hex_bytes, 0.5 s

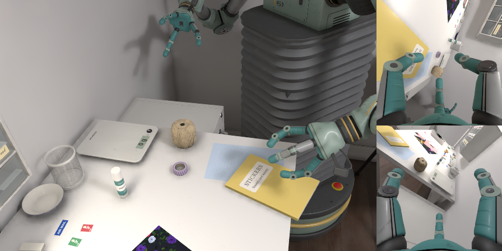R -89 486 1112, -24 27 -93, -97 -13 21, 142, tips 0 -82 147, 71 41 147, -71 41 147. L 160 574 588, -89 46 1, -34 -65 -68, 71, tips 0 43 147, 38 -22 147, -38 -21 147. Camera 811, -6 61 79, 100 9 0

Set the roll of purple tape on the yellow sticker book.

8008007FF80080080000080080080080080080080080080074E8398B98AA8598877FD800800800800800800800800800
